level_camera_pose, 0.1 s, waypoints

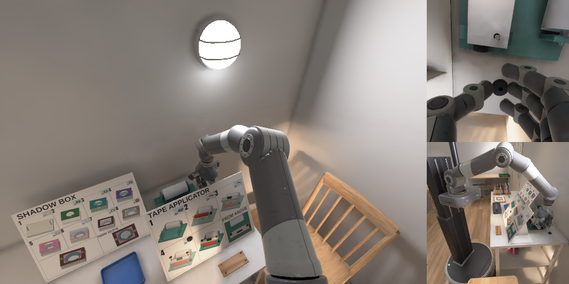R -28 866 677, 0 100 0, -55 0 83, 20, tips 0 -19 174, 30 13 176, 0 24 179, -30 14 175. Base. Camera 936, 0 64 77, 100 0 0
R493717419500600500445500583020t500500500i500500500m500500500r500500500 B500500500

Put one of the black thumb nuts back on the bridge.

R491710418500600499427501569005t500508497i500499500m500487496r500501500
